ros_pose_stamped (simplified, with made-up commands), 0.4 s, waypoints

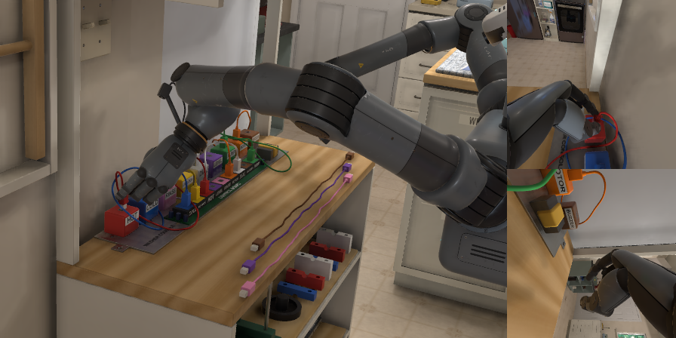R 557 -360 79, 8 -77 -64, 96 -11 25, 18, tips 17 22 123, 26 70 125, 6 44 75, -13 40 67. L 657 308 81, 64 4 -77, 27 -95 18, 3, tips 17 -32 123, 24 -58 126, 6 -45 63, -14 -43 57. Base. Camera -56 1365 607, 38 -86 -34, -90 -43 8
right_pose: {position: {x: 0.5572, y: -0.3598, z: 0.0786}, orientation: {x: 0.707, y: 0.563, z: -0.232, w: 0.358}}
right_gripper: {position: 0.0183}
right_thumb: {thumb_x: 0.0168, thumb_y: 0.0223, thumb_z: 0.1233}
right_index: {index_x: 0.0256, index_y: 0.0700, index_z: 0.1247}
right_middle: {middle_x: 0.0056, middle_y: 0.0440, middle_z: 0.0747}
right_ring: {ring_x: -0.0131, ring_y: 0.0403, ring_z: 0.0667}
left_pose: {position: {x: 0.6567, y: 0.3083, z: 0.0810}, orientation: {x: 0.926, y: 0.160, z: 0.340, w: 0.039}}
left_gripper: {position: 0.0031}
left_thumb: {thumb_x: 0.0170, thumb_y: -0.0319, thumb_z: 0.1233}
left_index: {index_x: 0.0245, index_y: -0.0584, index_z: 0.1256}
left_middle: {middle_x: 0.0056, middle_y: -0.0447, middle_z: 0.0632}
left_ring: {ring_x: -0.0136, ring_y: -0.0428, ring_z: 0.0565}
base: {forward: 0.0000, left: 0.0000, turn_left: 0.000}

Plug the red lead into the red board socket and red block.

right_pose: {position: {x: 0.5571, y: -0.3600, z: 0.0785}, orientation: {x: 0.707, y: 0.563, z: -0.232, w: 0.358}}
right_gripper: {position: 0.0177}
right_thumb: {thumb_x: 0.0169, thumb_y: 0.0224, thumb_z: 0.1234}
right_index: {index_x: 0.0258, index_y: 0.0703, index_z: 0.1246}
right_middle: {middle_x: 0.0056, middle_y: 0.0440, middle_z: 0.0743}
right_ring: {ring_x: -0.0131, ring_y: 0.0403, ring_z: 0.0662}
left_pose: {position: {x: 0.6566, y: 0.3085, z: 0.0774}, orientation: {x: 0.925, y: 0.162, z: 0.342, w: 0.040}}
left_gripper: {position: 0.0000}
left_thumb: {thumb_x: 0.0193, thumb_y: -0.0418, thumb_z: 0.1205}
left_index: {index_x: 0.0235, index_y: -0.0477, index_z: 0.1220}
left_middle: {middle_x: 0.0056, middle_y: -0.0448, middle_z: 0.0635}
left_ring: {ring_x: -0.0135, ring_y: -0.0429, ring_z: 0.0564}
